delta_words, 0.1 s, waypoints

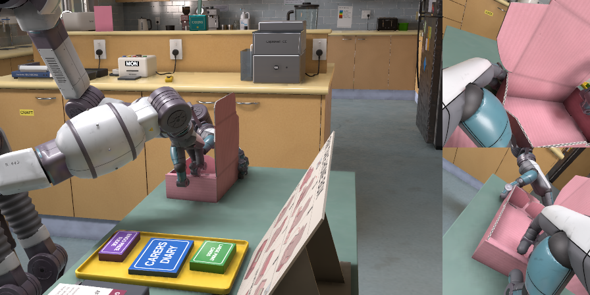R -87 440 1284, 7 100 2, 35 -4 94, 15, tips 24 33 133, 26 84 135, 8 53 98. L -29 463 1474, -25 54 -80, -95 1 30, 119, tips 19 17 148, 30 -141 144, 6 -138 152. Base. Camera 1269, 0 26 97, 100 2 0

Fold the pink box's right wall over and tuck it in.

R left 6 up 11 away 4 tipnear 3 ccw 2 tipright 5 open 3t500499500i500499500m499506509 L left 1 down 1 near 1 cw 1t495486503i500504502m500518503 B500500500
